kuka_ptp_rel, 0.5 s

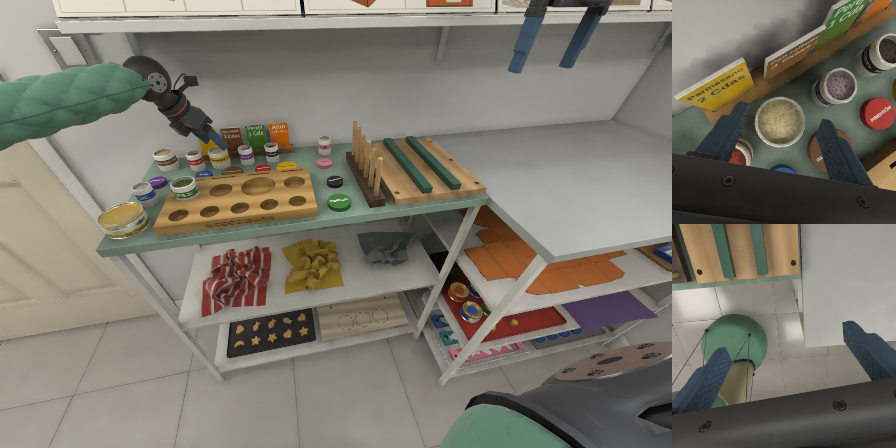R joints 16 119 5 115 124 -96 24, 506 -543 308, 0 0 -100, 0 -100 0, 110. L joints 97 35 -92 89 95 -62 2, 928 62 76, 30 -39 -87, -79 -61 0, 68. Torso joints 481. Base. Camera 140 -31 397, 70 -25 -67, -34 -94 0

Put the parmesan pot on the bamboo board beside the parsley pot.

R: PTP_REL {A1 -0.10, A2 0.07, A3 0.11, A4 -0.10, A5 0.07, A6 -0.03, A7 -0.05}
L: PTP_REL {A1 -0.41, A2 -0.48, A3 0.06, A4 -0.88, A5 0.29, A6 0.18, A7 -1.22}
SET_torso({t1 -1.0})
